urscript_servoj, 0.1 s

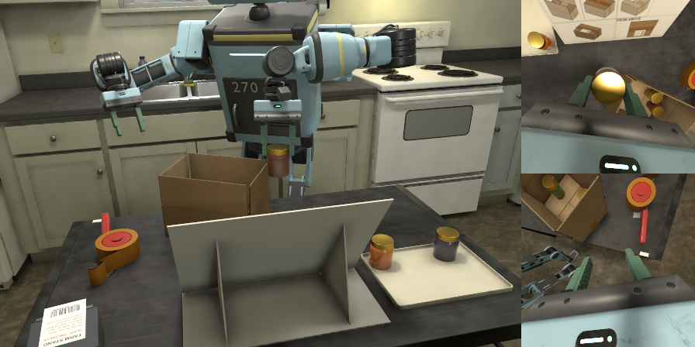R joints 47 64 -15 124 84 -88 -13, 427 -307 1023, 27 37 -89, 82 -58 1, 60. L joints 119 39 -98 102 -96 83 -105, 536 190 1033, 24 5 -97, 20 -98 0, 54. Torso joints 465. Base. Camera 1418 447 1362, -87 -30 -39, -31 95 -3
servoj([0.8214, 1.1225, -0.2643, 2.1650, 1.4745, -1.5319, -0.2193]) # right
rq_move(116) # right
servoj([2.0803, 0.6756, -1.7140, 1.7788, -1.6833, 1.4503, -1.8265]) # left
rq_move(130) # left
set_torso([0.465])
set_base([0.000, 0.000, 0.0000])

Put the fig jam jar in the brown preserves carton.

servoj([0.8231, 1.1241, -0.2610, 2.1669, 1.4776, -1.5325, -0.2183]) # right
servoj([2.0971, 0.5443, -1.7103, 1.7675, -1.6576, 1.4455, -1.7819]) # left
rq_move(153) # left
set_torso([0.464])
